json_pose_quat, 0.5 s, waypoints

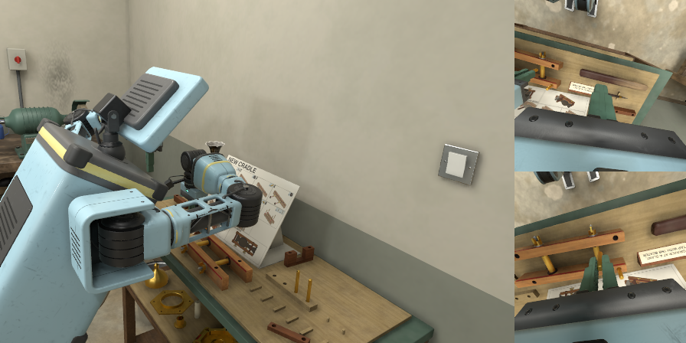R 425 87 910, 0 0 -100, 2 100 0, 9. L 361 297 1039, 0 -3 -100, 0 100 -3, 0. Base. Camera -177 -1003 1487, 59 75 -30, 79 -60 7
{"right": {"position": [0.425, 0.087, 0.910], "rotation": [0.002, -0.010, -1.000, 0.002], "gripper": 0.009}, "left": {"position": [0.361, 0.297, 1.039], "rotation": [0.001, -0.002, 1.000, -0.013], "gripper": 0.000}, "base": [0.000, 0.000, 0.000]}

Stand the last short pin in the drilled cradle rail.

{"right": {"position": [0.413, 0.128, 0.900], "rotation": [-0.002, -0.005, -1.000, -0.001], "gripper": 0.000}, "left": {"position": [0.361, 0.298, 1.040], "rotation": [0.002, -0.002, 1.000, -0.014]}}
